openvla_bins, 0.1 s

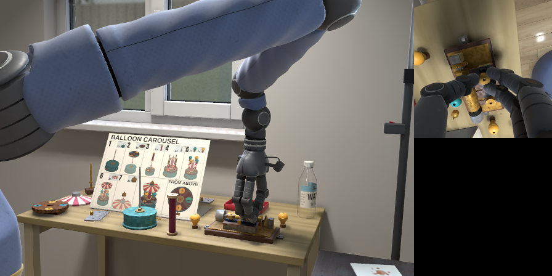R 121 205 1295, -3 99 15, -60 10 -79, 9, tips 0 -18 176, 15 15 177, -15 12 178. Camera 446, 2 -99 -14

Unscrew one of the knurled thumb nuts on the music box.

128 128 128 129 90 122 0 128 128 128 128 128 128 128 128 128
